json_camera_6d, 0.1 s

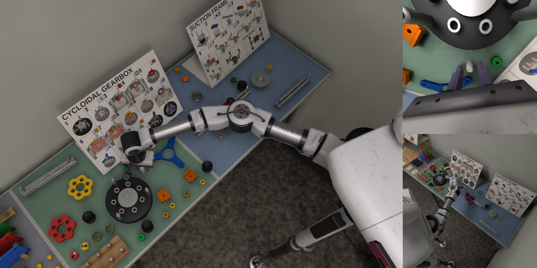R -227 130 1269, -1 45 89, -100 -8 2, 32. Base. Camera 1227, 1 -45 -89
{"arm": {"position": [-0.227, 0.130, 1.269], "rotation": [-0.078, 0.888, -0.452, -0.997, -0.076, 0.024], "gripper": 0.032}, "base": [0.000, 0.000, 0.000]}

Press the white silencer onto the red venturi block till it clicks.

{"arm": {"position": [-0.227, 0.130, 1.270], "rotation": [-0.078, 0.888, -0.452, -0.997, -0.077, 0.022], "gripper": 0.032}, "base": [0.000, 0.000, 0.000]}
